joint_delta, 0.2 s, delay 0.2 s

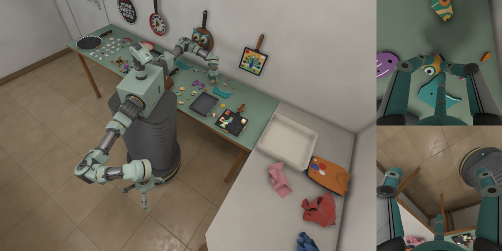R joints 145 92 -120 107 -147 152 25, 311 -538 205, 0 0 -100, -31 95 0, 142, tips 0 -82 147, 71 41 147, -71 41 147. L joints 102 88 -111 104 -137 96 63, 376 595 47, 9 26 -96, 28 92 27, 21, tips 0 10 142, 22 -7 146, -22 -6 146. Torso joints 321. Base. Camera 551 -760 1128, -16 58 -80, 94 33 5

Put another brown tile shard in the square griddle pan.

R539500463499494506495500i500500500m500500500 L569381455501524552578485t500500500i484503494m516502494
